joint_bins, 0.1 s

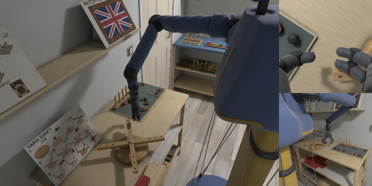R joints 86 25 -120 102 -60 -9 58, 669 -93 93, -2 -1 -100, -30 96 0, 42, tips 0 -33 158, 15 31 160, -15 31 160. Torso joints 942. Base. Camera 282 993 1112, 25 -78 -58, -96 -28 -4

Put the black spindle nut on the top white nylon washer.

129 134 124 128 133 128 115 70 128 128 128 128 128 128 128 128 128 127 128 128 128
